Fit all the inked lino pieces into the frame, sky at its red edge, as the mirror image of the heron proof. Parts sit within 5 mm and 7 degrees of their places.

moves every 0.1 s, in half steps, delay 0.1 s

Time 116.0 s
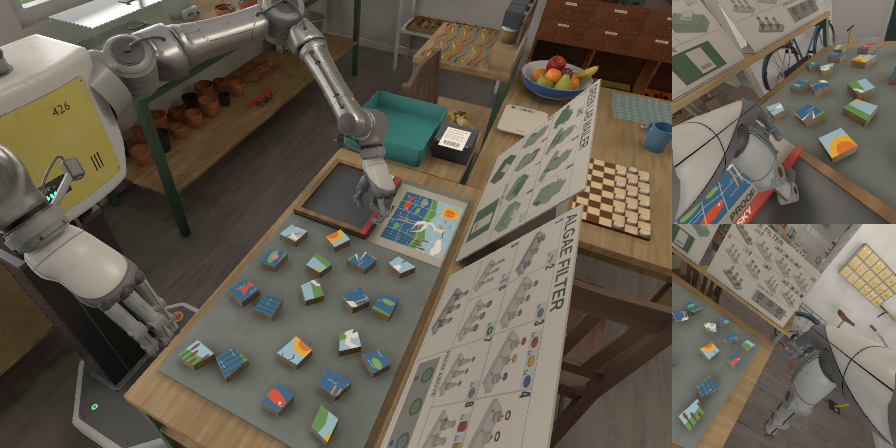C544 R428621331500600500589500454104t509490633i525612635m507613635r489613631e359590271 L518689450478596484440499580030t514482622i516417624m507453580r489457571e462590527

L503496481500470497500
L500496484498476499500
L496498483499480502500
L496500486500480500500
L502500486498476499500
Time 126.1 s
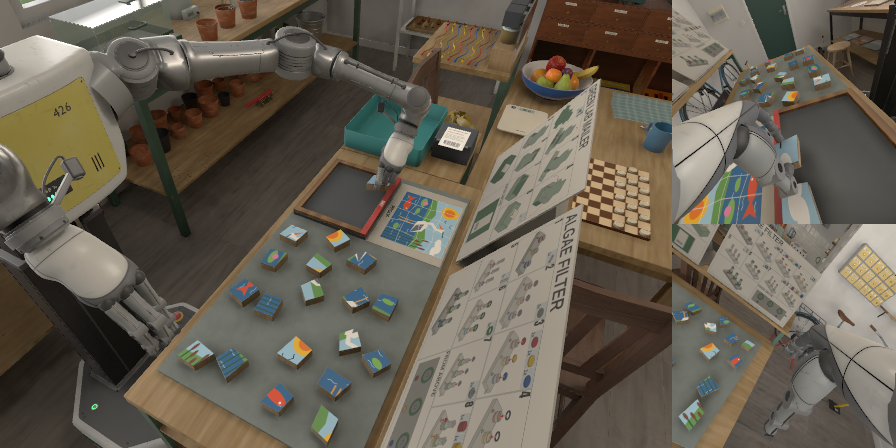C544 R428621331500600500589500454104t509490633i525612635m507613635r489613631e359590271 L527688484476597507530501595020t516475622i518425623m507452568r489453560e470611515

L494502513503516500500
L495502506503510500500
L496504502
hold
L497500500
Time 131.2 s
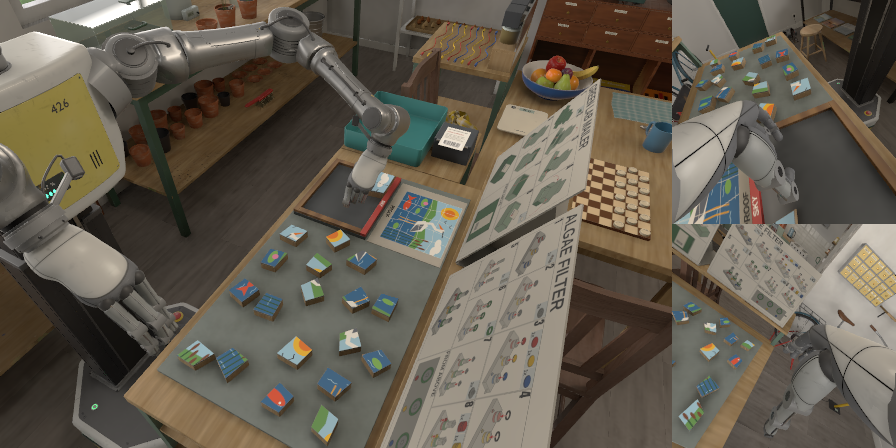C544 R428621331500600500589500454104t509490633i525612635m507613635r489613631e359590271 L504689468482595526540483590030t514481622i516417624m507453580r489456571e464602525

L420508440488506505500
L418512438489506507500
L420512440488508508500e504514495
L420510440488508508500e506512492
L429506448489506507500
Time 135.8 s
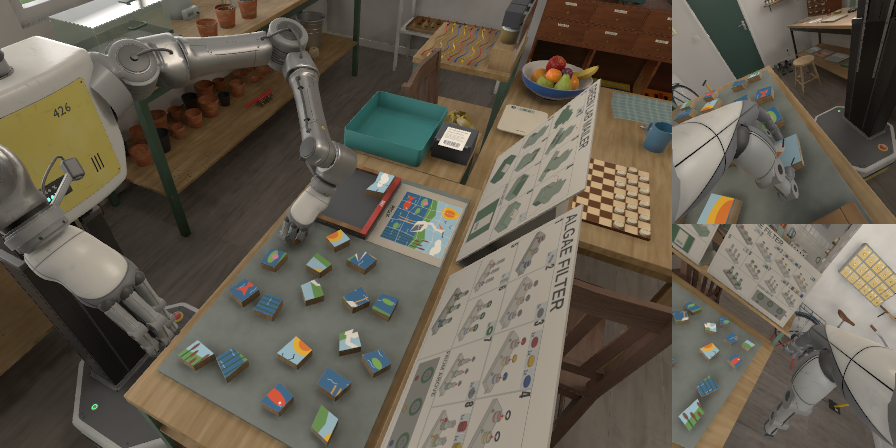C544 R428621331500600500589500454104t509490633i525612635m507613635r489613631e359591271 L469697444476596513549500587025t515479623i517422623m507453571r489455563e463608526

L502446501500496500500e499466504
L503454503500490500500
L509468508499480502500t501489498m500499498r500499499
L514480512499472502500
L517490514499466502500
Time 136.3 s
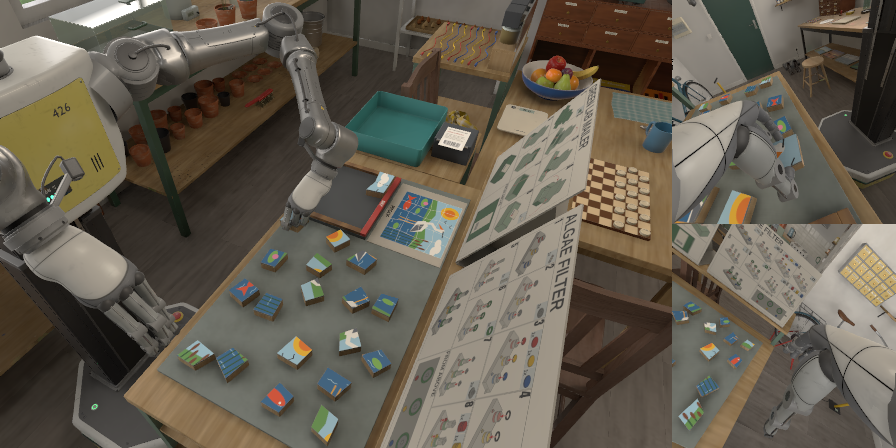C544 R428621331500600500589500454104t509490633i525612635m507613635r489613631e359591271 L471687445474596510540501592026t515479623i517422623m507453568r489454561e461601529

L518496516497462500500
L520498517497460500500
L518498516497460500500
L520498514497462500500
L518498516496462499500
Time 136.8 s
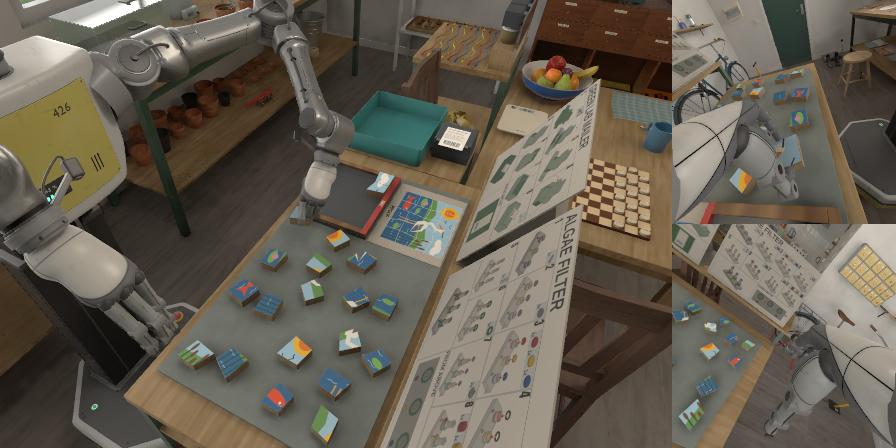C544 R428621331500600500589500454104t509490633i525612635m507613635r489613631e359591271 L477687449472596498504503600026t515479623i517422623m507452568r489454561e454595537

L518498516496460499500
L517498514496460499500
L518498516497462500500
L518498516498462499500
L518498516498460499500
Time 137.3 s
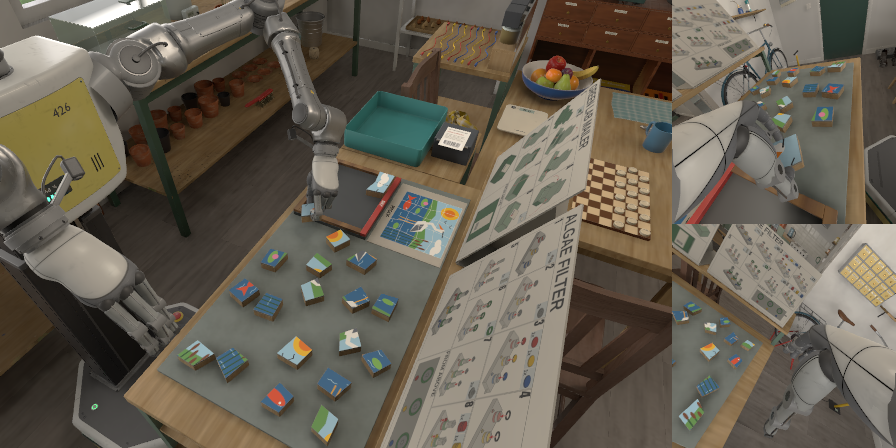C544 R428621331500600500589500454104t509490633i525612635m507613635r489613631e359591271 L482687452474596487472506596026t515479623i517422623m507452568r489454561e449591541

L518498516497462497500
L515498513497466497500
L514498512497470497500
L511498509498472499500
L509498508498470499500
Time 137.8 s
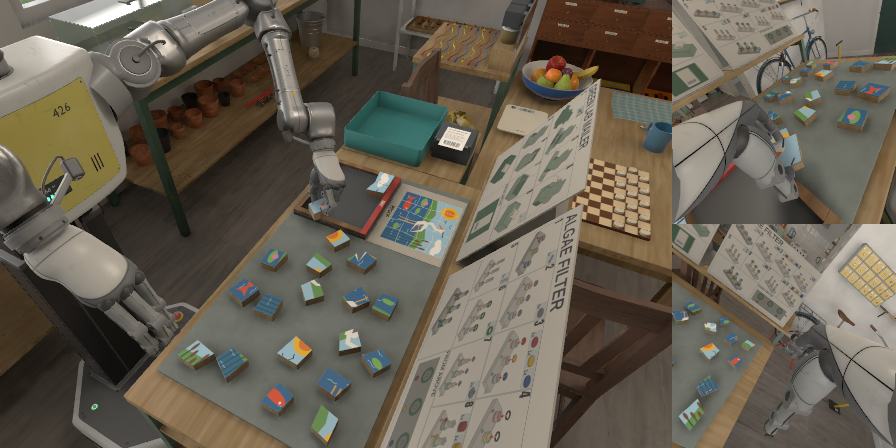C544 R428621331500600500589500454104t509490633i525612635m507613635r489613631e359591271 L487686455480596478444508583026t515479623i517422623m507452568r489454561e444587544

L508500509497470497500
L512500513497466497500
L518500516497462497500
L518498516498460496500
L518498516498458496500
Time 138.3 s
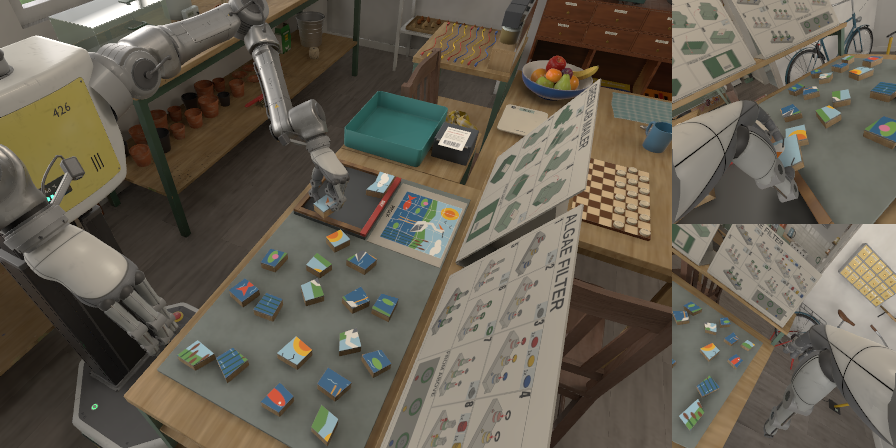C544 R428621331500600500589500454104t509490633i525612635m507613635r489613631e359591271 L492687458490595472421510560026t515479623i517422623m507452568r489454561e433602553

L518498513498458496500
L518498513498460496500
L517498514498460496500
L515498513498460496500
L517500511498460496500
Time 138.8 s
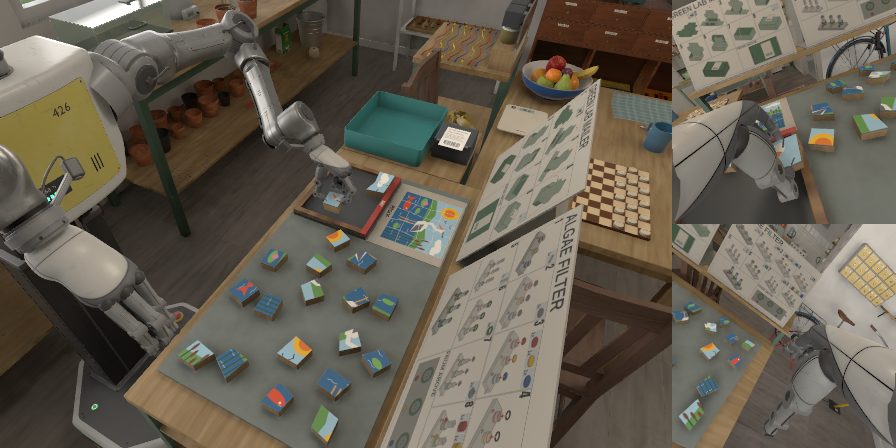C544 R428621331500600500589500454104t509490633i525612635m507613635r489613631e359591271 L497686461502595469406512531026t515479623i517422623m507452568r489454561e426615556

L517500511500462497500
L517500511500460497500
L516498509500460497500
L516498509500462497500
L516498509503462497500
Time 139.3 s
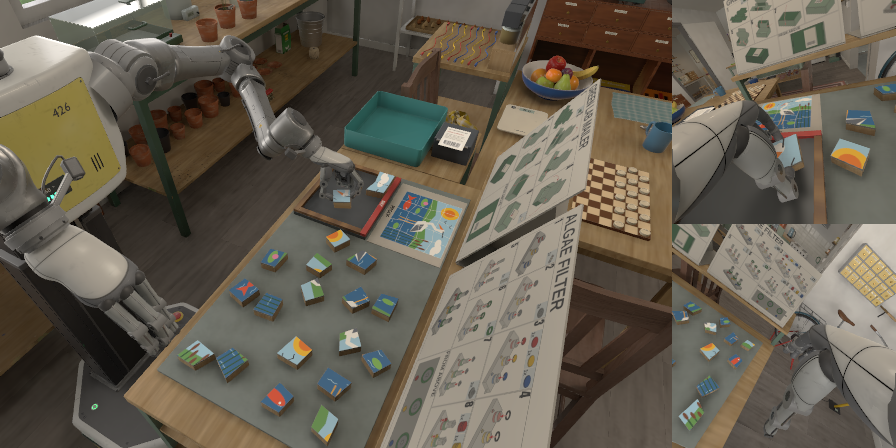C544 R428621331500600500589500454104t509490633i525612635m507613635r489613631e359591271 L503686465516594471401515493026t515479623i517422623m507452568r489454561e421634553

L516498509503460497500
L516498509503460497500
L516500509503460497500e522550461
L516500509503462497500
L518498507501462498500
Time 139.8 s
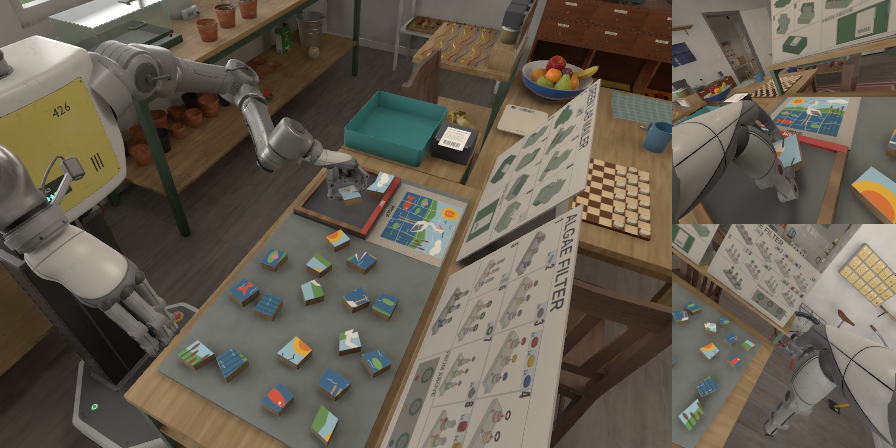C544 R428621331500600500589500454104t509490633i525612635m507613635r489613631e359591271 L508686468527594479409518462026t515479623i517422623m507452568r489454561e424645546

L518498507501462498500
L518498507503460497500
L518498507503460497500e534540445
L519500508504460498500e537534445
L520498507504462498500e535530443
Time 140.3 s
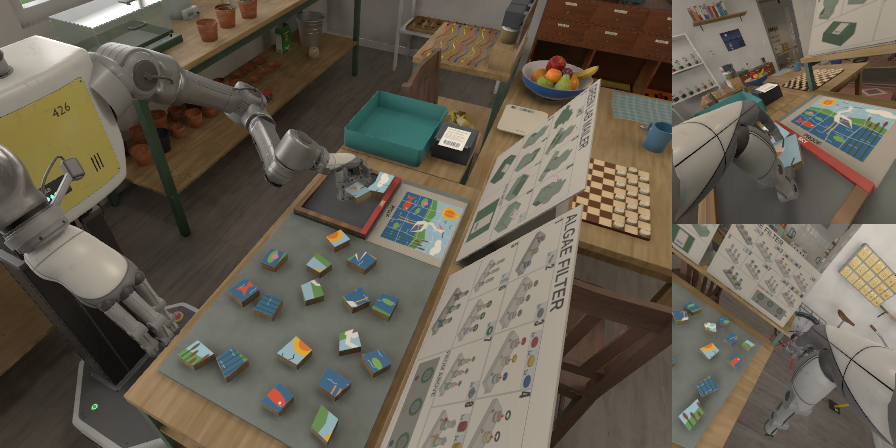C544 R428621331500600500589500454104t509490633i525612635m507613635r489613631e359591271 L514686472535593492431520431026t515479623i517422623m507452568r489454561e431658532

L520498507503462500500e535530440
L519498508503462500500e535526440
L519500508504460498500e535524440
L520498507504462498500e532524435
L520496504503466497500e499568399
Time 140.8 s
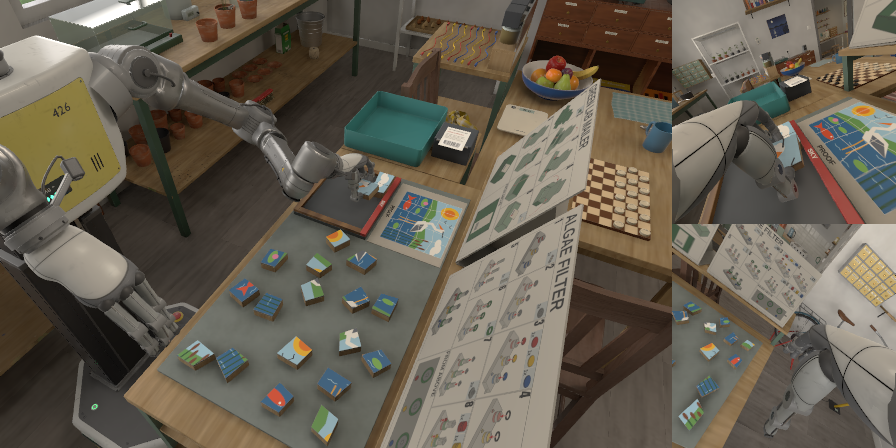C544 R428621331500600500589500454104t509490633i525612635m507613635r489613631e359590271 L520687475537593507459522412026t515479623i517422623m507452568r489454561e439665517

L513498506501472498500e478584387
L503506505503480500500e480560412
L502504504503488500500e494526448
L502504504495494503500e494518464
L500506506481498510500
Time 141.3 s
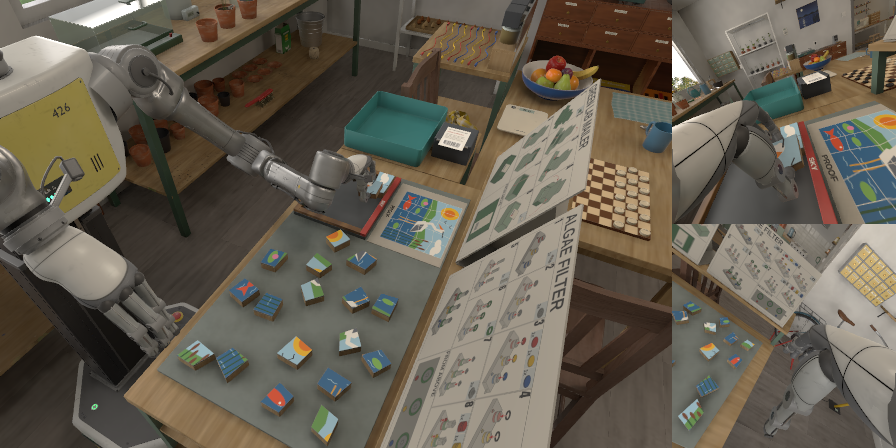C544 R428621331500600500589500454104t509490633i525612635m507613635r489613631e359590271 L522687476535593513473523406026t515479623i517422623m507452568r489454561e435677500

L500506506473500514500
L500506506470500514500
L500504503478500510500
hold
L499498502
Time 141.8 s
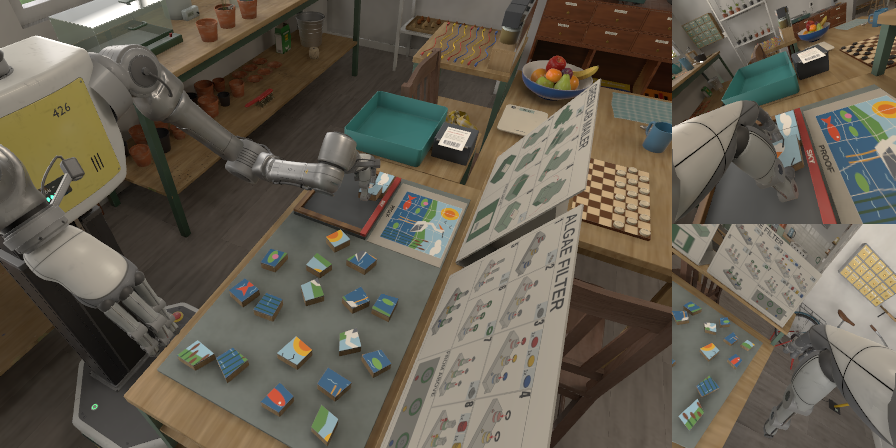C544 R428621331500600500589500454104t509490633i525612635m507613635r489613631e359591271 L522689476525597493472500404026t515479623i517422623m507452568r489454561e434679496

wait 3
L499500502
L500504503500498497500
L500508506498496496500
L499510504
L499510502
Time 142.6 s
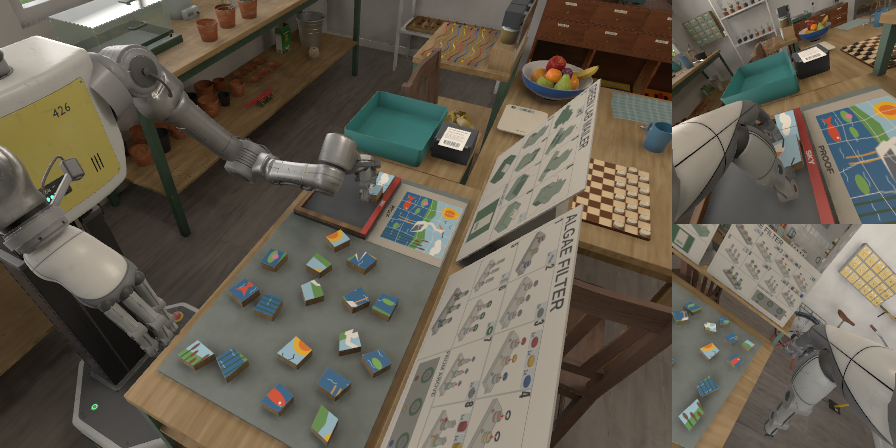C544 R428621331500600500589500454104t509490633i525612635m507613635r489613631e359591271 L523691477527596493474500403026t515479623i517422623m507452568r489454561e433680496

L499510502501500498500
L497510503504500498500
L497508503508500496500
L498506499515500492500
L500506494522500487500t503489498i501510498m500499500
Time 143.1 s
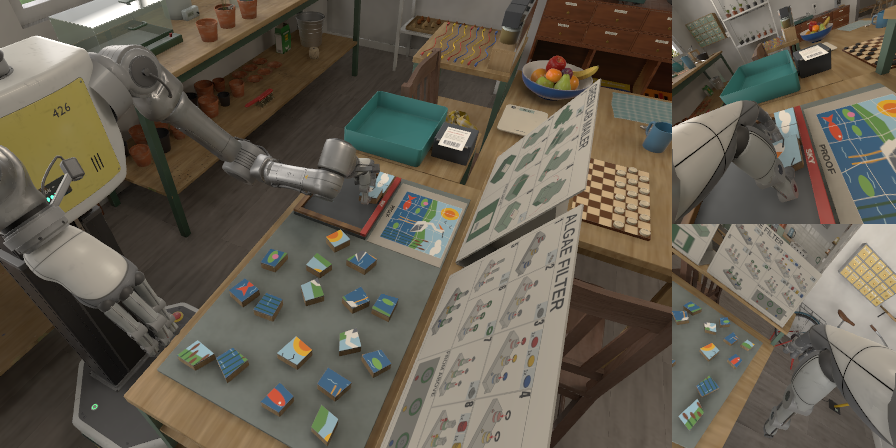C544 R428621331500600500589500454104t509490633i525612635m507613635r489613631e359591271 L523694478528596497474505404026t515479623i517422623m507452568r489454561e432681496

L498508490526500485500
L496508492524500487500
L497504495515502492500
hold
L499498502500500500500
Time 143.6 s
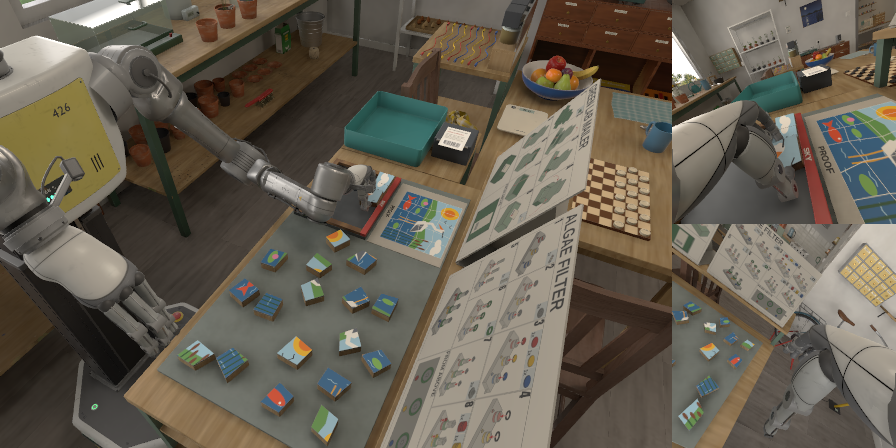C544 R428621331500600500589500454104t509490633i525612635m507613635r489613631e359591271 L523695476538592514475524406026t515479622i517422624m507451568r489454561e431681497

hold
Lt502492499i501508498
Lt500498500i500502500
L499500502t500501500i500499500
L499500504
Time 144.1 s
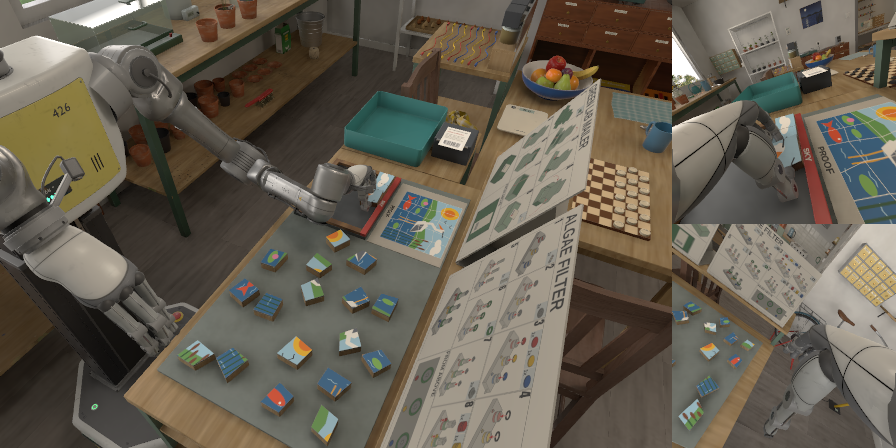C544 R428621331500600500589500454104t509490633i525612635m507613635r489613631e359591271 L523696477538592513475524406028t515480623i517421624m507451568r489454561e431681497

L499498504t500501500i500499500
L497490503t500501500
L499484502t499503502i499497500
L499476502t499503502i499496500m500500501r500500501
L498472499t500501501i500497501m500501505r500502505
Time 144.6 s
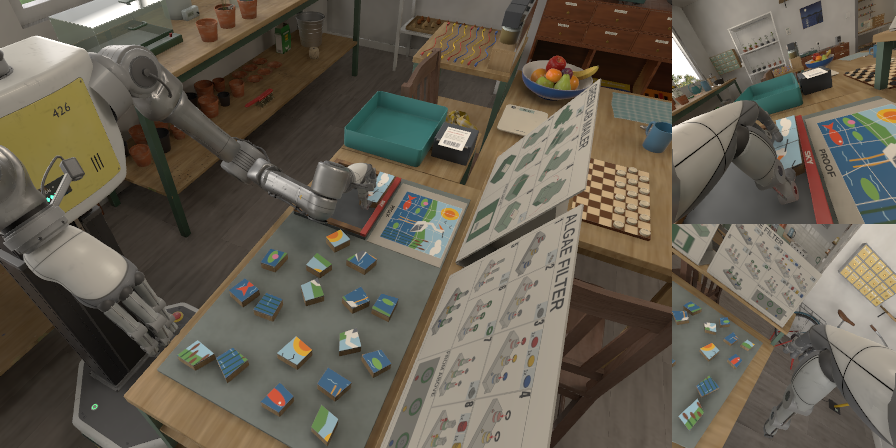C544 R428621331500600500589500454104t509490633i525612635m507613635r489613631e359591271 L523693477538592513475524406032t514483624i516417624m507451568r489453561e431681497

L494474492500504500500m500501506r500501506e503502484
L491482482499510502500t500499499m500500506r500501506e493512478
L484492466499518502500m500500506r500501505e479522469
L478496452499526502500m500501506r500502504e472522474
L471498438496532502500m500501505r500501503e473516488
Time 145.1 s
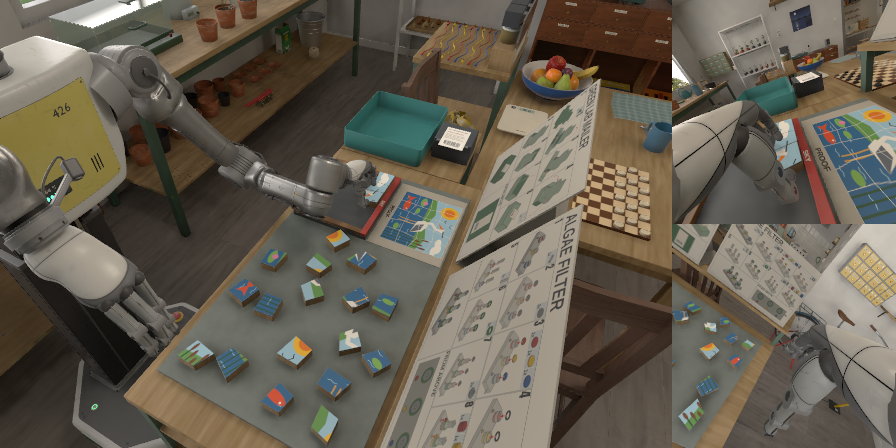C544 R428621331500600500589500454104t509490633i525612635m507613635r489613631e359590271 L521689470538592508464523410032t514483624i516416625m507452577r489456569e428684492

L469498432496536502500e479510500
L469500429496538502500r500500501e483508504
L469498429497538503500e486506504
L469500429496540505500e489504504
L472498429496540505500e490502502
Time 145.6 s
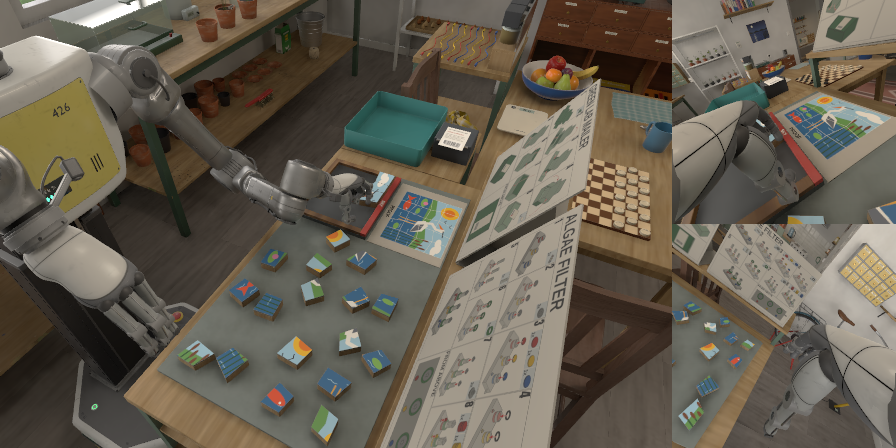C544 R428621331500600500589500454104t509490633i525612635m507613635r489613631e359590271 L513689451535593493435519426032t514483624i516416625m507453580r489457571e423686493

L470498430496538505500e494502500
L469498429496538505500e497500500
L469500429496538505500e502500501
L472498429496540505500
L472498429499540504500
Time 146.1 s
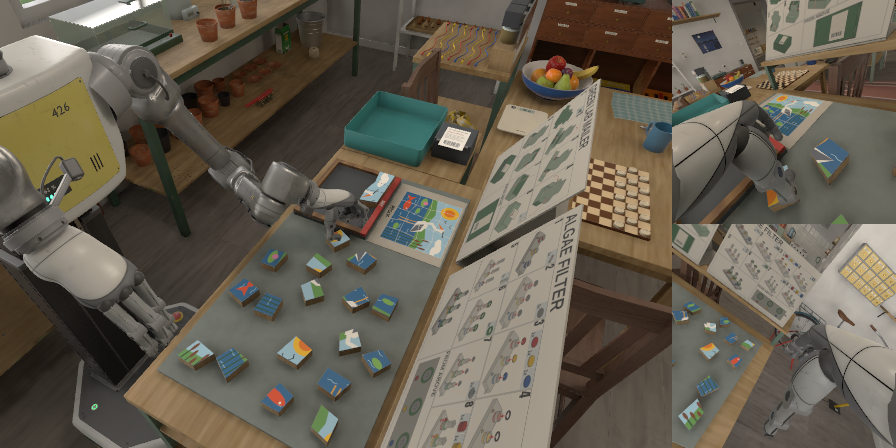C544 R428621331500600500589500454104t509490633i525612635m507613635r489613631e359591271 L505690432527594480413515452032t514483624i516416625m507453580r489457571e422686493

L472498429499538504500
L472498429498538506500
L473498427498538506500e519492493
L473498427499540504500e524490494
L472498429499540504500e525490489
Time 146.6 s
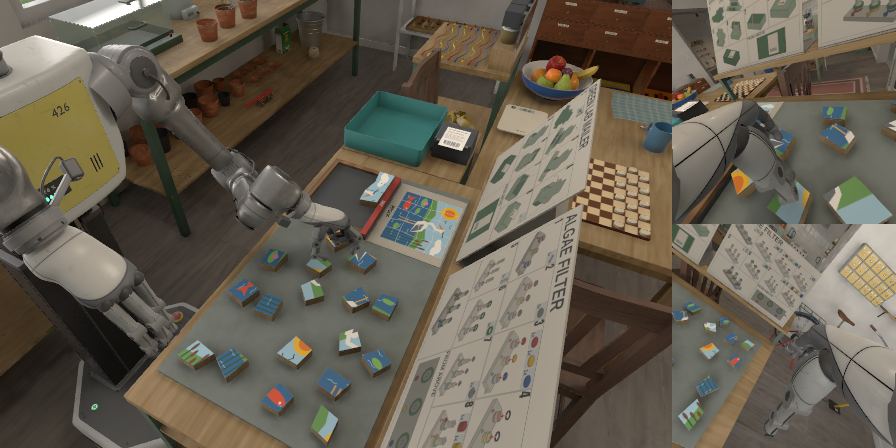C544 R428621330500600500589500454104t509490633i525612635m507613635r489613631e359590271 L497690412515595473402511485032t514483624i516416625m507453580r489457571e426685491

L472498429499538504500e526492485
L471496426499538504500
L473496427500538506500
L473498427500540506500
L473502427500540506500
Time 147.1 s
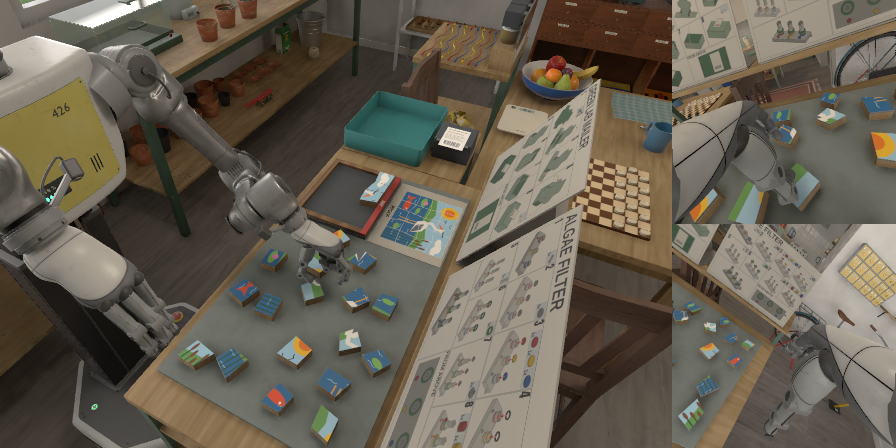C544 R428621330500600500589500454104t509490633i525612635m507613635r489613631e359591271 L490690393501596471402507519032t514483624i516416625m507453580r489457571e433683485

L471506426499538504500
L471510426502538504500e533484470
L471514426502538504500e536480467
L474512425502538504500
L474508428502538504500
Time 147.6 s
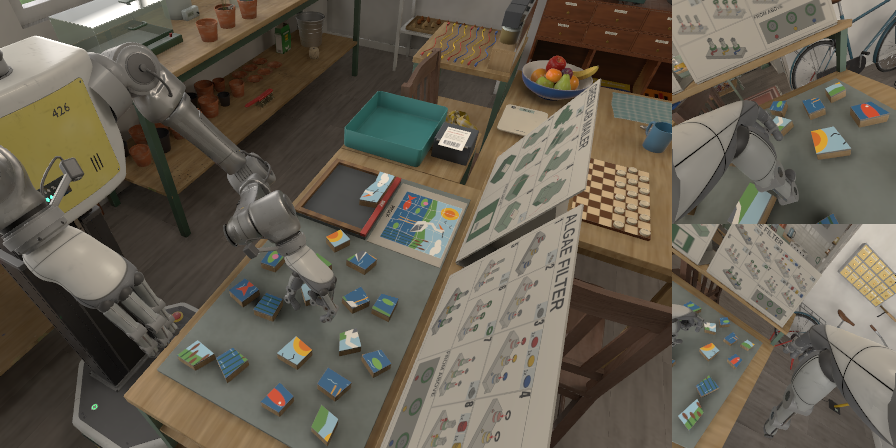C544 R428621330500600500589500454104t509490633i525612635m507613635r489613631e359590271 L482693373488596475414502551032t514483624i516416625m507453580r489457571e441679477

L478502439500532503500
L482500453500524503500
L486498470500516503500
L491498482500510500500
hold
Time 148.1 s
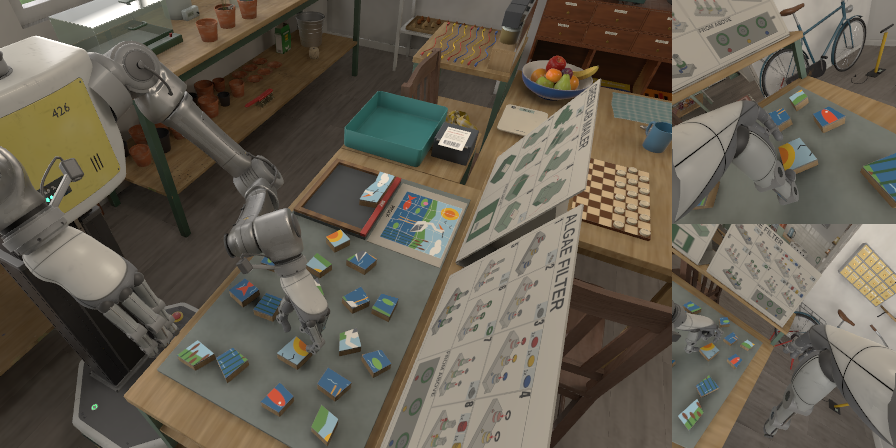C544 R428621330500600500589500454104t509490633i525612635m507613635r489613631e359590271 L477693362482596480426500568032t514483624i516416625m507453580r489457571e446675470

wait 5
L500498503
hold
hold
Lt500501501i500499501
L497504497t500502502i500498502
L495512490502500501500
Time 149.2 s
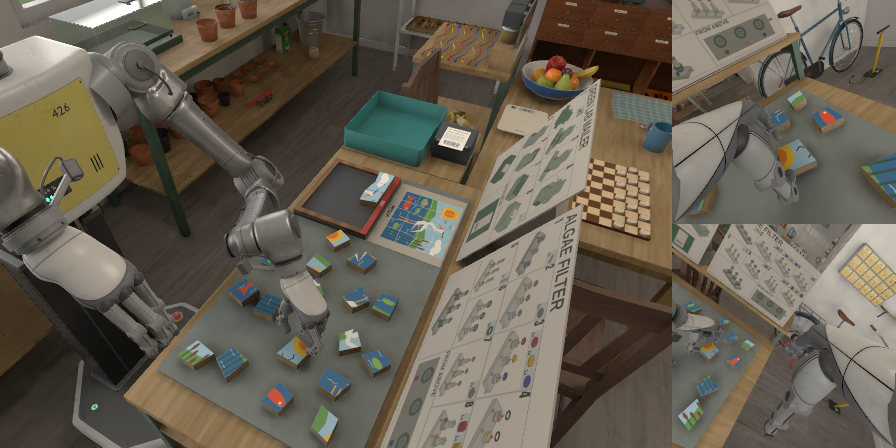C544 R428621330500600500589500454104t509490633i525612635m507613635r489613631e359590271 L477693362482596480427500568032t514483624i516416625m507453580r489457571e446675470

L493518486
L495520488
L495522493
L497520500
L497512503
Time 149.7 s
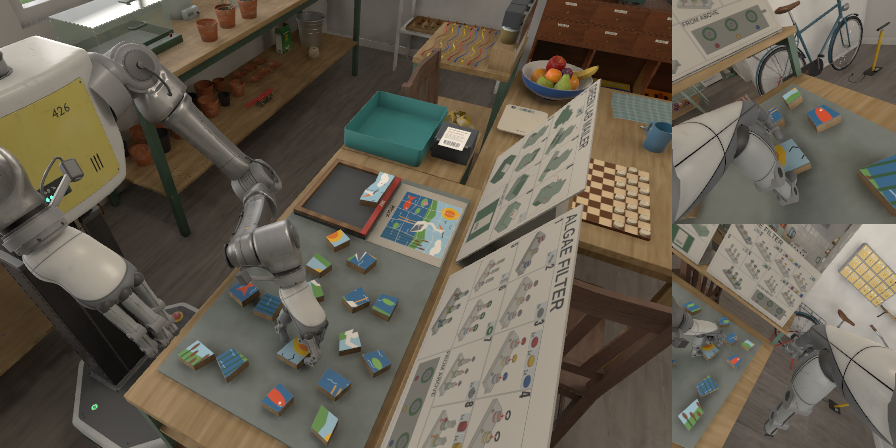C544 R428621330500600500589500454104t509490633i525612635m507613635r489613631e359590271 L476699359481596481427499568035t514485626i516414627m507453580r489457571e444677468

hold
L499500502499500502500
hold
hold
Lt501498498i500501498
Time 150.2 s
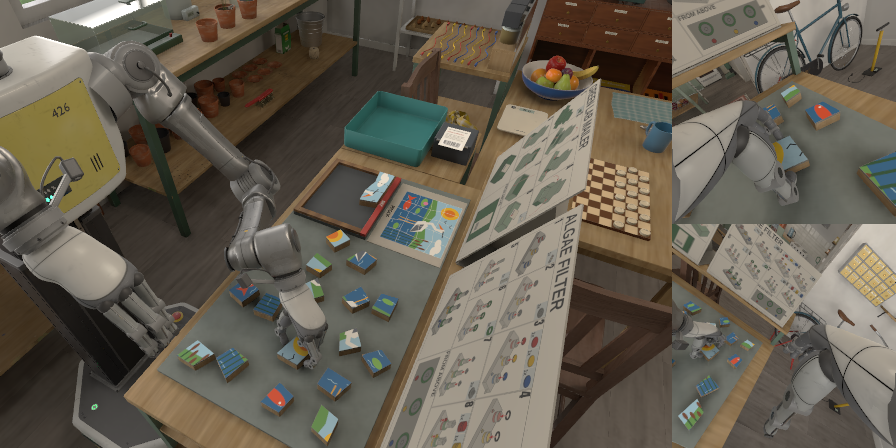C544 R428621330500600500589500454104t509490633i525612635m507613635r489613631e359590271 L476700359480596480427499568035t514484625i516414627m507453580r489457571e443677468

Lt501494497i500505497
Lt502491497i501508497
Lt502490498i501510498
Lt499502502i500501500
Lt499498502i500505499m500500498r500500498
Lt500492500i501509497m500500496r500500497
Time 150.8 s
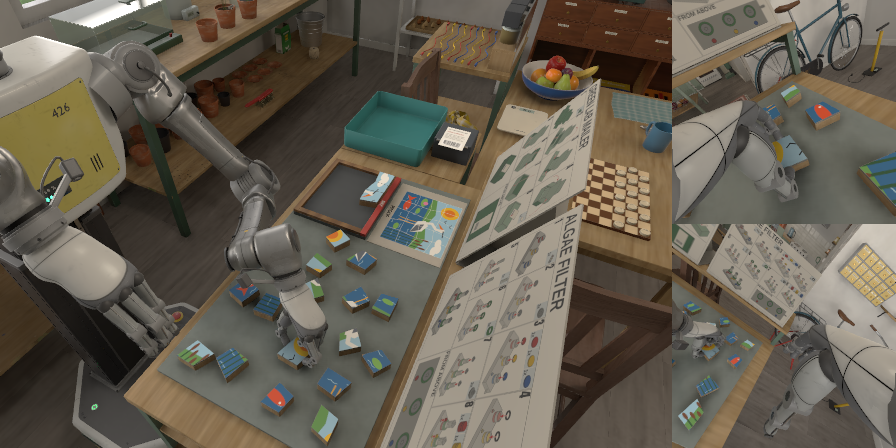C544 R428621330500600500589500454104t509490633i525612635m507613635r489613631e359590271 L476700359481596480427499568029t514481624i517419625m507453580r489457571e443677468

Lt500488498i501510497r500500497
Lt501488497i502512496m500500497r500500497
Lt501487495m500500497r500500497
Lt501488495m500500497r500500497
L500494503t501488496m500500497r500499497
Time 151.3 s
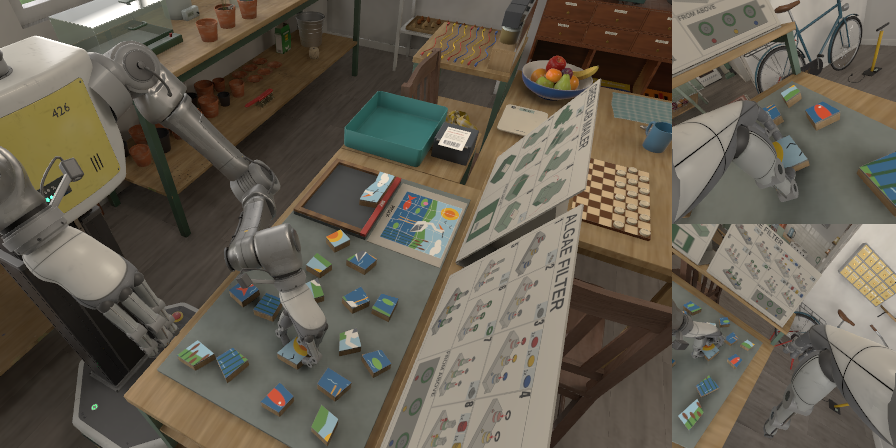C544 R428621330500600500589500454104t509490633i525612635m507613635r489613631e359590271 L476700359481596480427499568027t515480623i517420624m507453575r489456566e443677468

L500486503t501489497m500500497r500499497
L499468502t500489498m500500497r500499497
L497454503t500489498m500500497r500499497
L499448507500504500500t500489498m500500497
L504454514500510500500t500488498m500499498r500499498
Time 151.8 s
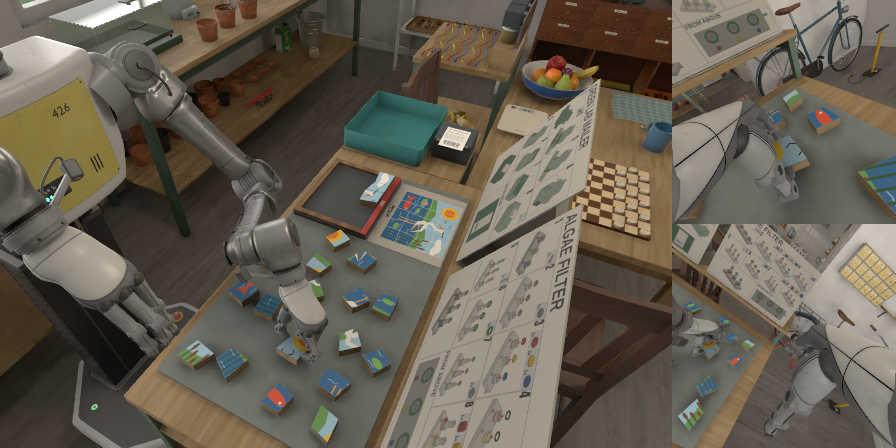C544 R428621330500600500589500454104t509490633i525612635m507613635r489613631e359590271 L476693359481596480427499568027t515480622i517420624m507453570r489455562e446675467

L511466525500518500500t500488498m500499498r500498499
L514478536500526500500t500488498
L516488545500534500500t500488498r500499500
L520496551500538500500t500488498
L520498554500540500500t500488498
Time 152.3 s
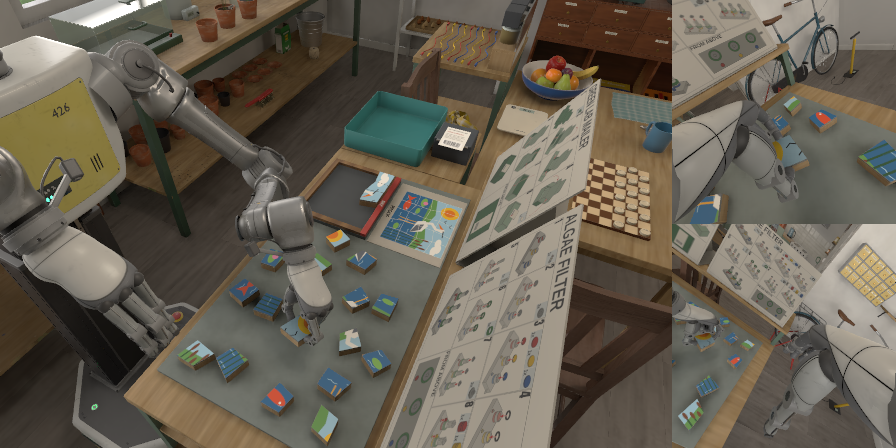C544 R428621330500600500589500454104t509490633i525612635m507613635r489613631e359590271 L479687367477596485443499582027t515480622i517420624m507452568r489453560e454667477

L520498554500540500500t500488498
L520498554500540500500t500488498
L520498551499540502500t501488498
L520498551499540502500t501488498
L518498552500540500500t501488498
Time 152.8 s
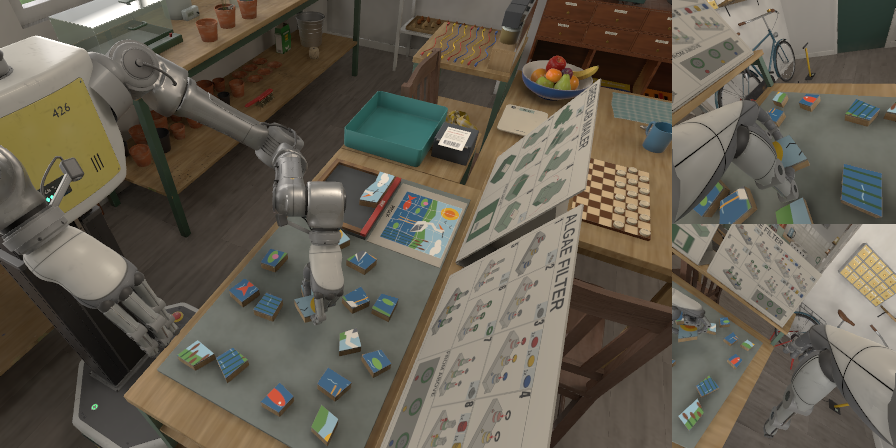C544 R428621331500600500589500454104t509490633i525612635m507613635r489613631e359590271 L484687379474596493472500596027t515480622i517420624m507452568r489453560e460659487

L518498552500540500500t501488498
L520496551500540500500t501488498
L518498552502540501500t501488498
L518498552502540501500t501488498
L518498552500540500500t501488498
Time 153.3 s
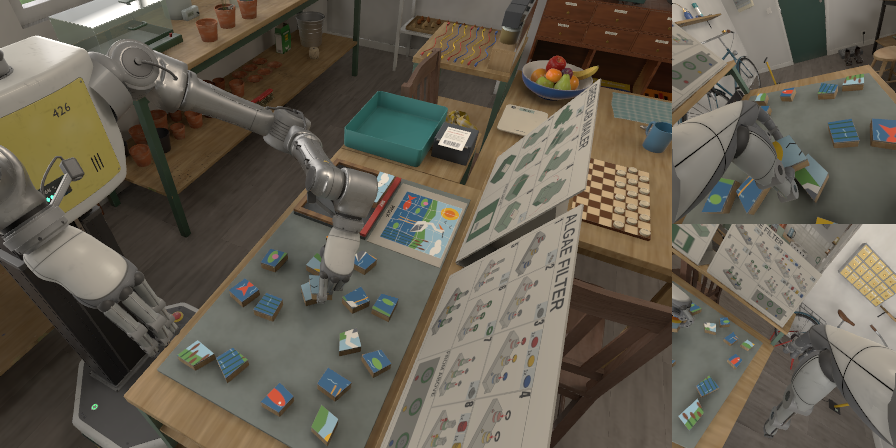C544 R428621331500600500589500454104t509490633i525612635m507613635r489613631e359590271 L489687393473596502508500600027t515480622i517420624m507452568r489453560e465650492

L518498550501540498500t501488498
L518498550501540498500t501488498
L517500551503540500500t501488498
L517498551502540501500t501488498
L517498551502540501500t501488498
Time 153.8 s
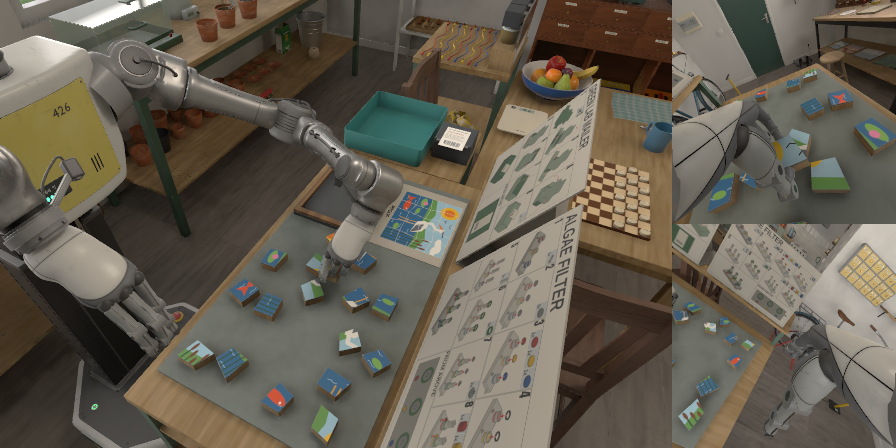C544 R428621331500600500589500454104t509490633i525612635m507613635r489613631e359590271 L495687408477596512546500589027t515480622i517420624m507452568r489453560e469643492

L517498554501540498500t501488498
L516498553501540498500t501488498
L516498553503540500500t501488498e517474483
L515498550503540500500t501488498e522458487
L517500551503540500500t501488498e523448491
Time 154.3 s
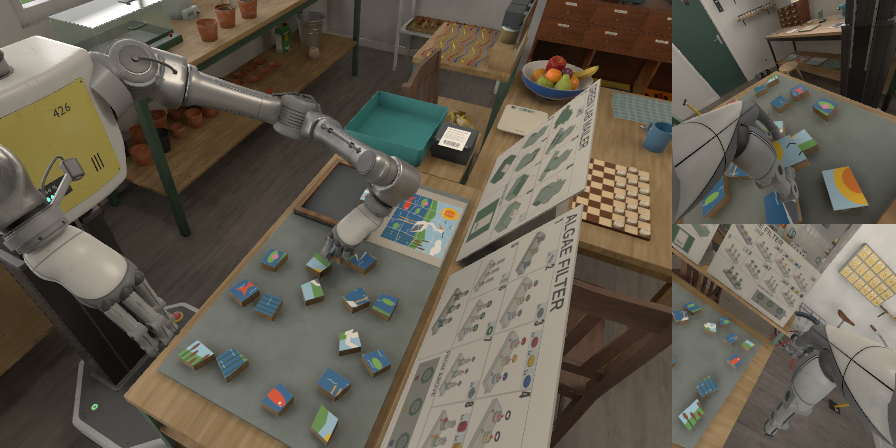C544 R428621331500600500589500454104t509490633i525612635m507613635r489613631e359590271 L500687421482596519574500567027t515480622i517420624m507452568r489453560e473636490

L518498552500540500500t501488498e525444492
L517498551500540500500t501488498e521446491
L516496553501540498500t501488498e519450490
L516496553501540498500t501488498e516452490
L514498551500540500500t501488498e516452490
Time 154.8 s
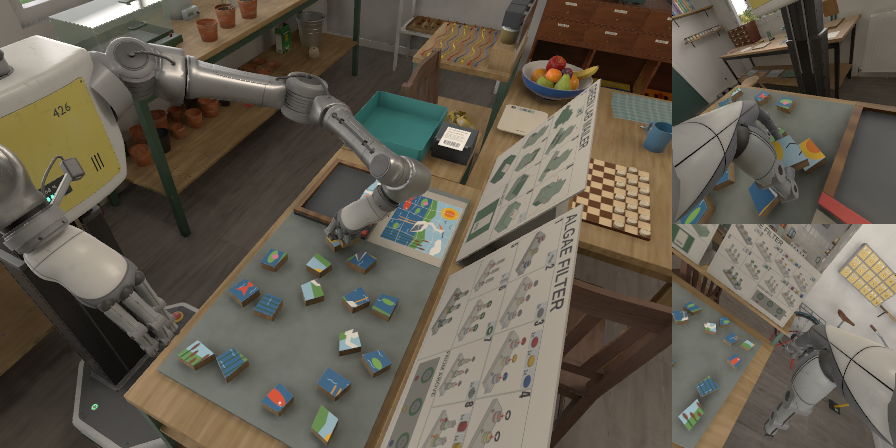C544 R428621331500600500589500454104t509490633i525612635m507613635r489613631e359590271 L505687435491597524593500536027t515480622i517420624m507452568r489453560e477622490

L516498553500540500500t501488498e515454489
L516498553500540500500t501488498e511456493
L516496553501540498500t501488498e511456491
L516496553501540498500t501488498e509458492
L516496553500540500500t501488498e505464497
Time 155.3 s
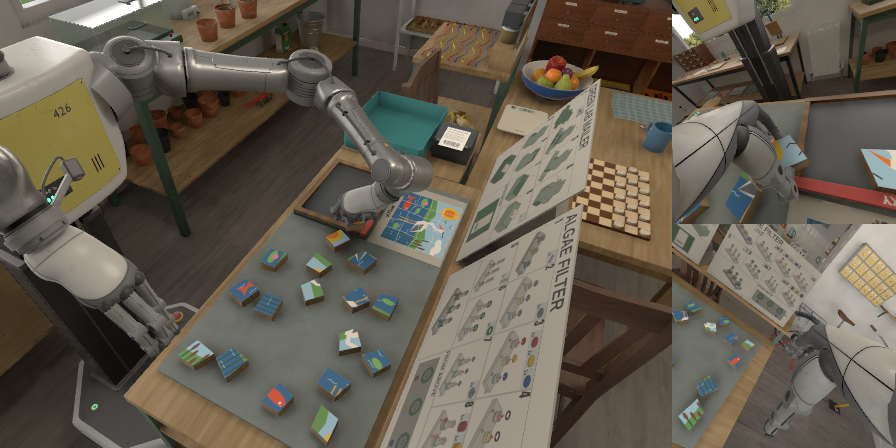C544 R428621331500600500589500454104t509490633i525612635m507613635r489613631e359590271 L510687449500597526600500501027t515480622i517420624m507452568r489453560e480610491

L514498551502540501500t501488498e503478500
L516496553501540498500t501488498e503474503
L516498553501538498500t501488498e499480510
L512500544500534500500t501488498e498490512
L509504536500528500500t501488498e499500507
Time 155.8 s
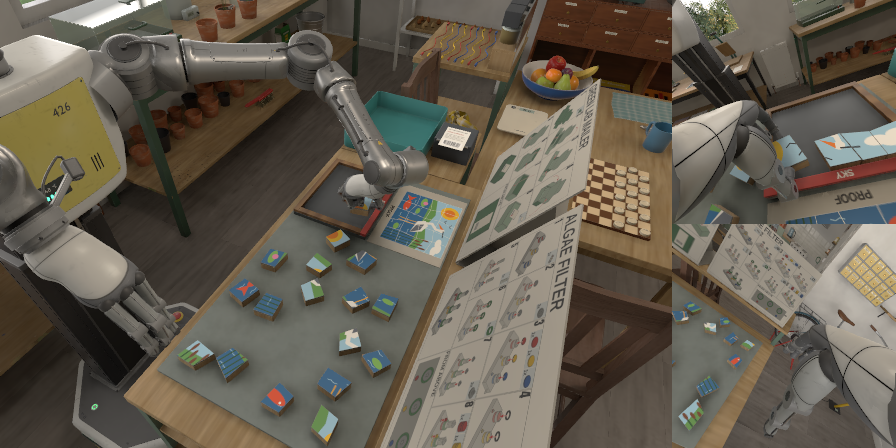C544 R428621331500600500589500454104t509490633i525612635m507613635r489613631e359590271 L515687461508597524595500469027t515480622i517420624m507452568r489453560e480604494

L506502524500518500500t501488498
L501504514501510498500t501488498
L499506504t501488498
L499504502t501488498
L499502502500500500500t501488498
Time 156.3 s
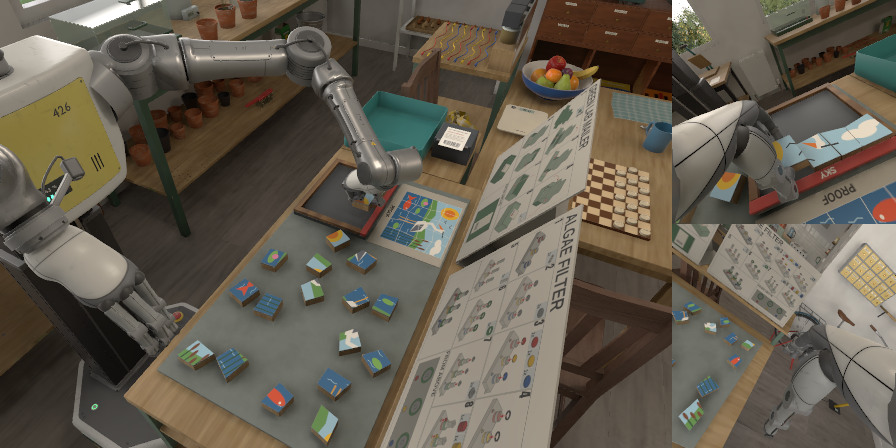C544 R428621331500600500589500454104t509490633i525612635m507613635r489613631e359590271 L517689466512597523589500455027t515480622i517420624m507452568r489453560e479603496

Lt501488498
Lt501488498
Lt501488498
Lt501488498
Lt501488498
Lt501488498
Lt501488498
L496496499t501488498
Lt501488498
Lt501488498
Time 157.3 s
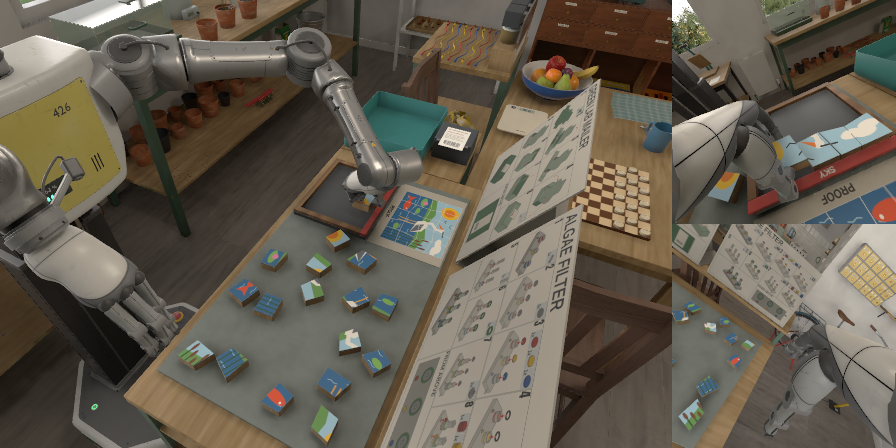C544 R428621331500600500589500454104t509490633i525612635m507613635r489613631e359590271 L517689466512597523589500455027t515480622i517420624m507452568r489453560e479604496

Lt501488498
L498498499t501488498
Lt501488498
L498500499t501488498
L498504499502498501500t501488498
L498508499503496503500t501488498
L498510499t501488498
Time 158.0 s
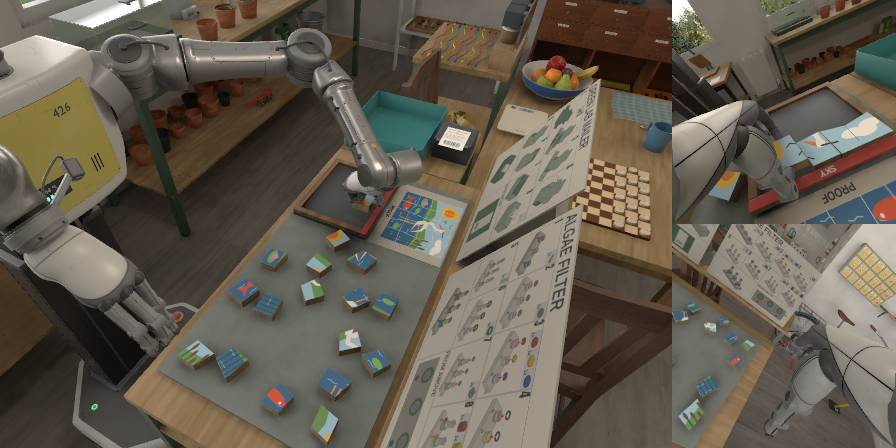C544 R428621331500600500589500454104t509490633i525612635m507613635r489613631e359590271 L517690466511597524590501456027t515480622i517420624m507452568r489453560e479605494

L497510500t501488498
L497510500t501488498
L497510503t501488498
L499508504t501488498
L499508504t501488498
